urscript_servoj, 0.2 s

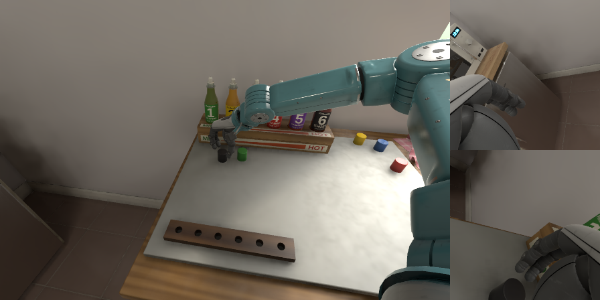R joints -48 119 48 106 64 -40 54, 597 -328 57, 5 0 -100, 100 9 5, 44, tips 15 17 125, 24 76 126, 6 76 125. L joints 121 84 -53 118 96 -106 34, 403 398 323, 0 0 -100, -100 0 0, 96, tips 15 12 123, 21 -106 124, 4 -106 125. Torso joints 183. Base. Head -36 39. Camera 194 -50 447, 63 -45 -63, -58 -81 0
servoj([-0.8404, 2.0713, 0.8348, 1.8557, 1.1231, -0.7031, 0.9445]) # right
rq_move(139) # right
set_thumb([0.015, 0.017, 0.125]) # right
set_index([0.024, 0.076, 0.126]) # right
set_middle([0.006, 0.076, 0.125]) # right
servoj([2.1119, 1.4668, -0.9302, 2.0538, 1.6758, -1.8420, 0.5905]) # left
rq_move(0) # left
set_thumb([0.015, 0.012, 0.123]) # left
set_index([0.021, -0.106, 0.124]) # left
set_middle([0.004, -0.106, 0.125]) # left
set_torso([0.183])
set_base([0.000, 0.000, 0.0000])
set_head([-0.6198, 0.6762])

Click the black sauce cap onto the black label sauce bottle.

servoj([-0.8690, 2.0767, 0.8281, 1.8507, 1.0824, -0.6804, 0.9776]) # right
set_thumb([0.016, 0.017, 0.125]) # right
set_base([0.000, 0.000, -0.0001])
